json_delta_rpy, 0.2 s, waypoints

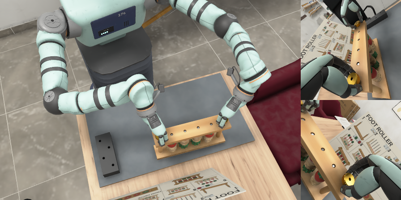R 630 -47 167, 0 1 -100, 100 3 0, 23, tips 11 22 104, 18 58 105, 3 57 105. L 677 182 166, -1 1 -100, -41 91 1, 23, tips 14 -22 104, 18 -58 105, 4 -57 105. Camera 990 -202 1077, -47 18 -86, 43 90 -5

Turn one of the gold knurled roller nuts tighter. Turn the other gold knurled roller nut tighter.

{"right": {"position": {"x": 1.3, "y": 0.0, "z": 0.9}, "rotation": {"roll": -0.2, "pitch": 0.0, "yaw": -3.4}, "grip": 0.31, "thumb": {"thumb_x": 1.1, "thumb_y": -1.6, "thumb_z": 0.0}, "index": {"index_x": -0.1, "index_y": 1.6, "index_z": 0.0}, "middle": {"middle_x": 0.0, "middle_y": 1.5, "middle_z": 0.0}}, "left": {"position": {"x": -0.1, "y": -1.4, "z": 0.9}, "rotation": {"roll": 0.1, "pitch": -0.2, "yaw": -3.3}, "grip": 0.31, "thumb": {"thumb_x": -0.4, "thumb_y": 1.1, "thumb_z": 0.0}, "index": {"index_x": -0.1, "index_y": -1.5, "index_z": 0.0}, "middle": {"middle_x": -0.1, "middle_y": -1.5, "middle_z": -0.1}}}
